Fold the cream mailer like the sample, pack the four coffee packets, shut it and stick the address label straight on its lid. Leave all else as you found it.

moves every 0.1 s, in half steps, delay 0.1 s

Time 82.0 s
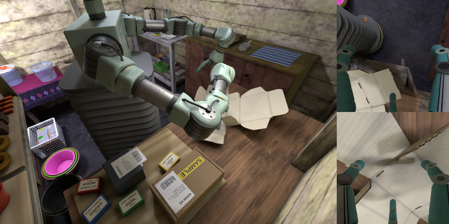C544 R550645395501600500502500600137t500423647i567538647m434538647e518585332 L561638490470595508528501596142t500593640i580454640m420454640e511571506

R493488552500510500500 L510574535
R496490537 L502558514
hold
R498496507
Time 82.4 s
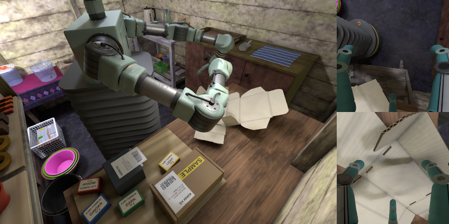C544 R550643402501600500506500600138t500423647i567539647m434539647e521584337 L562648494470595510532500595142t500593640i580454640m420454640e511577501

hold
hold
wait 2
L494496502
R496498499 L492494500
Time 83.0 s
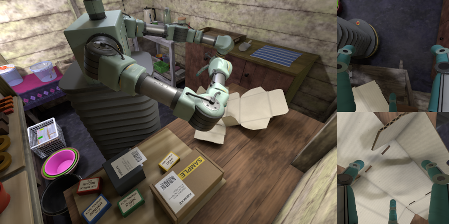C544 R550643402501600500506500600138t500423647i567539647m434539647e521584337 L562649494471595510532500595142t500593640i580454640m420454640e511577501

L490494501
hold
hold
hold
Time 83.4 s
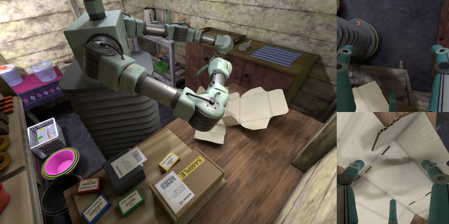C544 R549643402501600500506499600138t500423647i567539647m434539647e521584337 L562648494471595510532500595142t500593640i580454640m420454640e511577503

R498498499 L485496486
R497498497500502500500t500504500i497498500m503498500 L475496472500498500500
R498498492500506500500t500507501i492496502m508495502 L462496463500494500500
R497498488500510500500t500503500i498499500m502499500 L452496464500488500500
